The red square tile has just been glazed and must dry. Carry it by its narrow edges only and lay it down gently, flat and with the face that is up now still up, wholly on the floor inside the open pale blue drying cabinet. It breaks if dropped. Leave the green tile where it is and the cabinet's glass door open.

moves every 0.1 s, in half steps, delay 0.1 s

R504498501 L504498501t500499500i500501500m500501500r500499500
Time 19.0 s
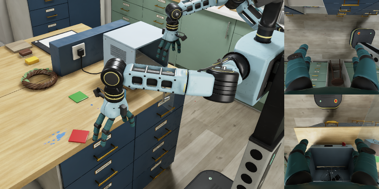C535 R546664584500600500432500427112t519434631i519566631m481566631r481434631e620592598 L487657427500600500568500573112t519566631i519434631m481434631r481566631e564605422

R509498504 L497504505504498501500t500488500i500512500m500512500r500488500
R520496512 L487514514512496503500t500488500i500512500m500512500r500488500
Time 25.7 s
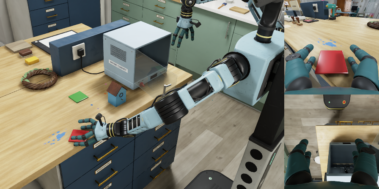C535 R567657611502600499432500426112t519434631i519566631m481566631r481434631e641587614 L445713482403524510510500599089t519553631i519447631m481448631r481553631e534643441

hold
L502500498
L502502498t500494500i500505500m500505500r500494500
Lt500496501i500505501m500505501r500495501
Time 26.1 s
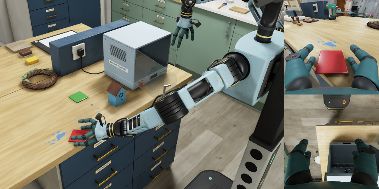C535 R567657611502600499432500426112t519434631i519566631m481566631r481434631e641587614 L445713482403524510510500599089t519553631i519447631m481448631r481553631e534642441

L504502501t500485500i500523500m500523500r500477500
Lt500473498i500542494m500543494r500457494
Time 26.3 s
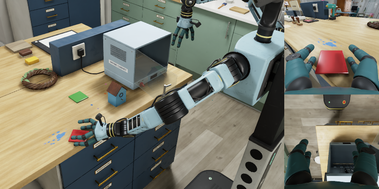C535 R567657611502600499432500426112t519434631i519566631m481566631r481434631e641587614 L445713482403524510510500599082t519549631i519450631m481449631r481551631e534642441

Lt500464492i500552483m500554483r500446483
Lt500506500i500489499m500500499r500499499
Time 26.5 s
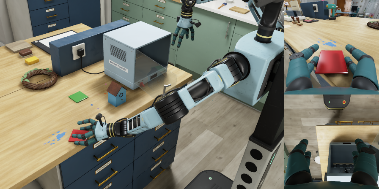C535 R567657611502600499432500426112t519434631i519566631m481566631r481434631e641587614 L445713482403523510510500599052t519536631i519468632m481458632r481543632e534643441

hold
L502502498500500498500i500467506
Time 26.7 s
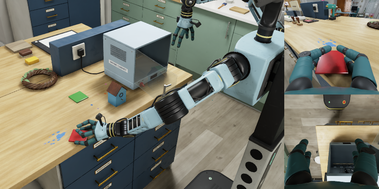C535 R567657611502600499432500426112t519434631i519566631m481566631r481434631e641587614 L445713482403523510510500600014t519521628i519491625m481458632r481543632e534643441

hold
hold
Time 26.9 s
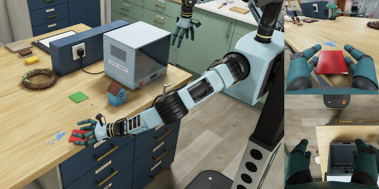C535 R567657611502600499432500426112t519434631i519566631m481566631r481434631e641587614 L445713482403523510510500600061t519540631i519463631m481456631r481544631e534643441

Lr500497500
L504498501m500502500
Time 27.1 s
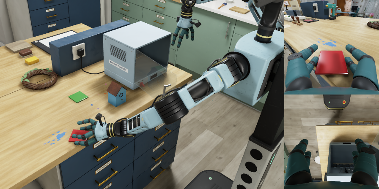C535 R567657611502600499432500426112t519434631i519566631m481566631r481434631e641587614 L445713482403524510510500600068t519542631i519458631m481456631r481544631e534642441

L504490501
L504480501m500503500r500496500
L502470500
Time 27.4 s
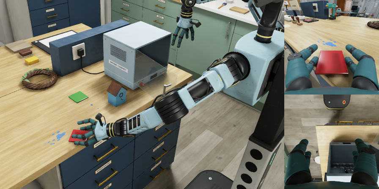C535 R567657611502600499432500426112t519434631i519566631m481566631r481434631e641587614 L445713482403524510510500600068t519542631i519458631m481456631r481544631e534642441

L502470500
Lm500504500r500495500
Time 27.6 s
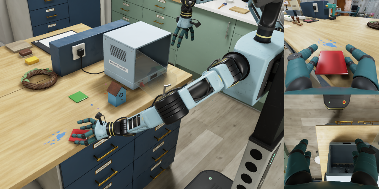C535 R567657611502600499432500426112t519434631i519566631m481566631r481434631e641587614 L445711482404524510510500600068t519542631i519458631m481456631r481544631e535641440

hold
Lm500505500
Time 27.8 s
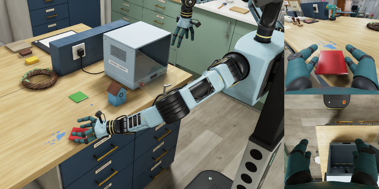C535 R567657611502600499432500426112t519434631i519566631m481566631r481434631e642587614 L445709482404524510510500600068t519542631i519458631m481456631r481544631e535640439

hold
Lr500494501
Lm500506500
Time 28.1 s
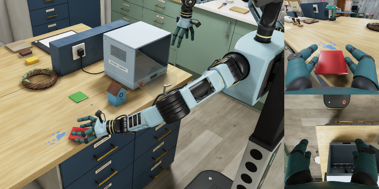C535 R567657611502600499432500426112t519434631i519566631m481566631r481434631e641587614 L445709482403524510510500600068t519542631i519458631m481456631r481544631e535640439

R504492501e496494499 L504490499e500496502
R504480501e496484499 L504478499r500494500e500484502
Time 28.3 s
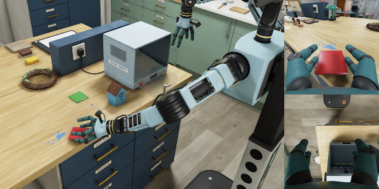C535 R567657611502600499432500426112t519434631i519566631m481566631r481434631e641587614 L445709482403524510510500600068t519542631i519458631m481456631r481544631e535640439

R504466501e496468499 L504464499e498468502
R504450499e498456500 L504448501m500507500e500454502
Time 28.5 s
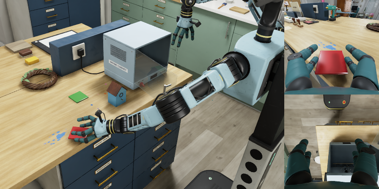C535 R567656611502600499432500426112t519434631i519566631m481566631r481434631e642586614 L445708482403524510510500600068t519542631i519458631m481456631r481544631e535639439

R504436499e498446498 L502434500r500493500e500444498
R504434499e498444500 L502432500e500442498
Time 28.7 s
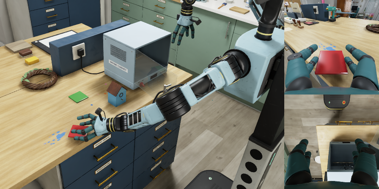C535 R567653611502600499432500426112t519434631i519566631m481566631r481434631e642583614 L445705482403524510510500600068t519542631i519458631m481456631r481544631e535636439

R504434501e498442500 L502432500e500440500
R504438501e496442499 L502436498m500508500r500493499e500442502
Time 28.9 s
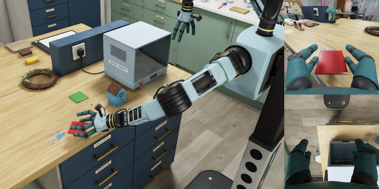C535 R567648611502600499432500426112t519434631i519566631m481566631r481434631e642578614 L445700482403524510510500600068t519542631i519458631m481456631r481543631e536631438

R502440500e496442499 L502436500e500442502
R504440501e496442499 L502438500e500442502
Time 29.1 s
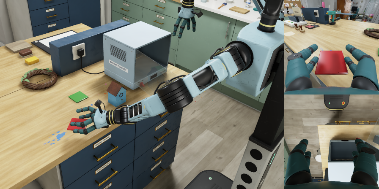C535 R567643611502600499432500426112t519434631i519566631m481566631r481434631e642574614 L445695482403524510510500600068t519542631i519458631m481456631r481543631e536626438

R504440499e496442499 L504438501m500509500r500492500e500442502
R504440499e496442499 L504438499e498442502
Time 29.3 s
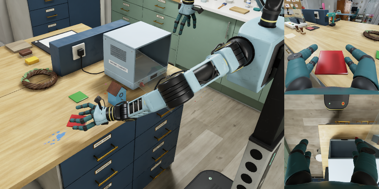C535 R567638611502600499432500426112t519434631i519566631m481566631r481434631e642569614 L445690482403524510510500600068t519542631i519458631m481456631r481543631e536622438

R504442499e496444499 L504440499e498444502
R504444501e496446499 L504442499e497446503
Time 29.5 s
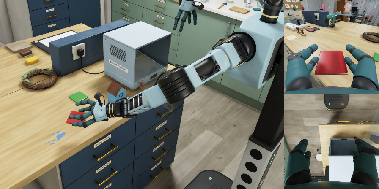C535 R567634611502600499432500426112t519434631i519566631m481566631r481434631e642565614 L445686482403524510510500600068t519542631i519458631m481456631r481543631e536617438

R504444501e496446499 L504442501m500509500e498448502
R504444501e496446499 L502442500m500510500e500448502
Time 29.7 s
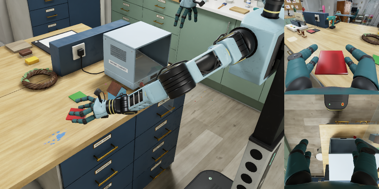C535 R567629611502600499432500426112t519434631i519566631m481566631r481434631e642560614 L445681482403524510510500600068t519542631i519458631m481456631r481543631e536613438

R504444501e496446501 L502442500r500491500e500446502
R504446499e496446501 L504446501e497448505
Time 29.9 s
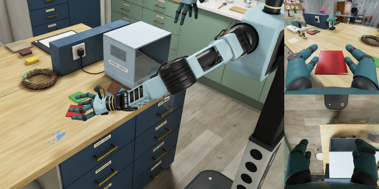C535 R567625611502600499432500426112t519434631i519566631m481566631r481434631e642556614 L445677482403524510510500600068t519542631i519458631m481456631r481544631e536609438

R504456499e493450503 L504454501e494452507
R504470499e494464501 L504468501e496468507
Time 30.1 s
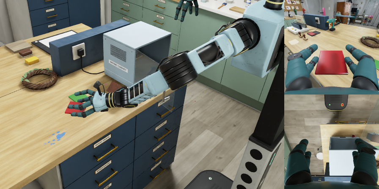C535 R567621611502600499432500426112t519434631i519566631m481566631r481434631e642552614 L445673482403524510510500600068t519542631i519458631m481457631r481544631e536604438

Lm500510500
hold
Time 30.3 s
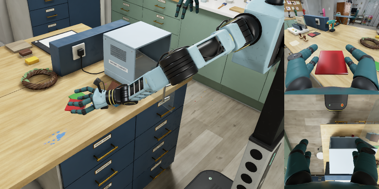C535 R567618611502600499432500426112t519434631i519566631m481566631r481434631e642548614 L445670482403524510510500600068t519542631i519458631m481457631r481544631e535601439

Lr500490501
Lm500511500
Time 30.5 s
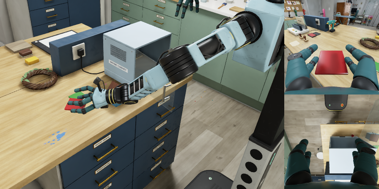C535 R567617611502600499432500426112t519434631i519566631m481566631r481434631e641547614 L445669482403524510510500600068t519542631i519458631m481457631r481544631e535600439

Lr500489500
R504498501
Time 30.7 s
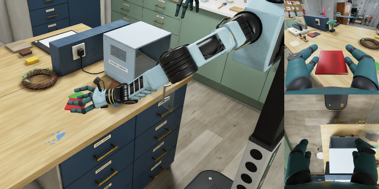C535 R567617611502600499432500426112t519434631i519566631m481566631r481434631e642547614 L445669482403524510510500600068t519542631i519458631m481457631r481544631e535600439

hold
L507492506500498500500
L512484513500496502500m500511499
